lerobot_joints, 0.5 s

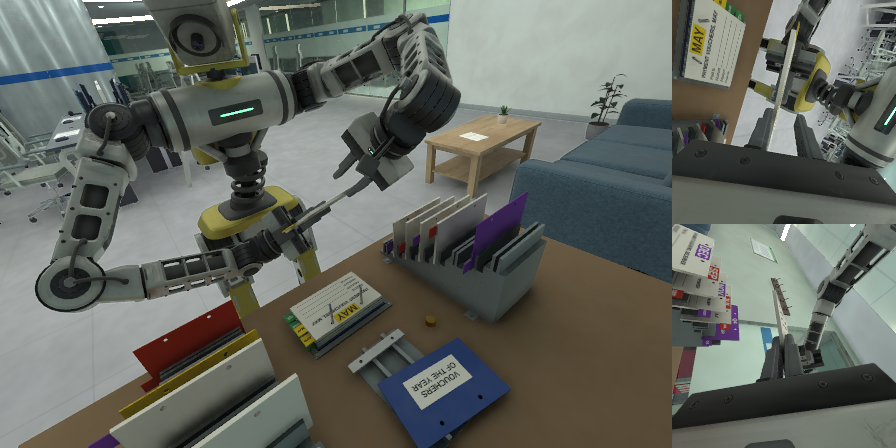R joints 44 36 -102 114 -112 -48 -153, 311 63 232, 37 82 43, -62 -13 77, 4. L joints 110 20 -116 74 -26 101 -31, 385 78 312, -70 -18 -69, -68 -15 72, 30. Torso joints 469. Base. Camera 795 -216 544, -71 45 -54, 59 80 -11
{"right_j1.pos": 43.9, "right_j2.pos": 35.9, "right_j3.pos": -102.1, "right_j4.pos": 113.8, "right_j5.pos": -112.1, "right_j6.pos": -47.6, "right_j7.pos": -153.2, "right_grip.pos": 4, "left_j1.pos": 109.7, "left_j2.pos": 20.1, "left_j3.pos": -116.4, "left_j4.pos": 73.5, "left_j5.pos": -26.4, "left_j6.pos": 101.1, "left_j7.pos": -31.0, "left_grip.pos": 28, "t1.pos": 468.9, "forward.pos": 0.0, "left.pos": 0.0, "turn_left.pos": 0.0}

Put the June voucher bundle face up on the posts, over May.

{"right_j1.pos": 35.0, "right_j2.pos": 38.3, "right_j3.pos": -101.8, "right_j4.pos": 116.2, "right_j5.pos": -98.6, "right_j6.pos": -47.7, "right_j7.pos": -157.3, "right_grip.pos": 0, "left_j1.pos": 107.8, "left_j2.pos": 23.8, "left_j3.pos": -117.2, "left_j4.pos": 84.1, "left_j5.pos": -32.2, "left_j6.pos": 85.0, "left_j7.pos": -31.9, "left_grip.pos": 25, "t1.pos": 469.2, "forward.pos": 0.0, "left.pos": 0.0, "turn_left.pos": 0.0}
